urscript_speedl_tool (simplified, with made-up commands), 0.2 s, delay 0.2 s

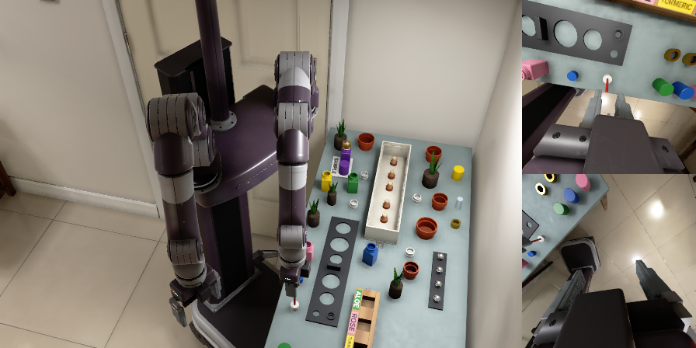R -202 1157 718, 0 100 0, -71 0 -70, 94. L 25 1298 857, 1 100 -1, -27 0 -96, 27. Base. Camera 2210, -3 71 71, 100 5 0

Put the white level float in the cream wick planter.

right: speedl(in_tool([0.000, 0.000, 0.000, 0.00, 0.00, 0.00]), a=5)
right: rq_move(0)
left: speedl(in_tool([0.002, -0.012, 0.109, -0.02, -0.03, 0.04]), a=5)
left: rq_move(182)
set_base([0.000, 0.000, 0.00])
